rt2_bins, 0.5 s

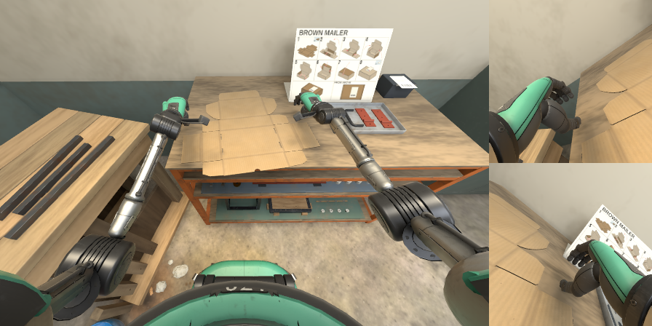R 764 -242 42, 52 8 -85, 84 13 53, 45, tips 15 17 124, 21 77 125, 4 77 125, -12 78 122, -28 79 109. L 670 228 82, 52 9 -85, -84 -13 -53, 44, tips 15 -17 124, 21 -77 125, 4 -77 125, -12 -77 122, -28 -79 109. Base. Head 0 46. Camera 138 0 495, 59 0 -81, 0 -100 0

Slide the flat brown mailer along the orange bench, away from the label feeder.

0 128 128 127 128 128 128 136 128 128 128 128 128 128 128 128 128 128 128 128 128 128 128 142 130 106 128 128 128 136 128 128 128 128 128 128 128 128 128 128 128 128 128 128 128 128 128 128 128 128
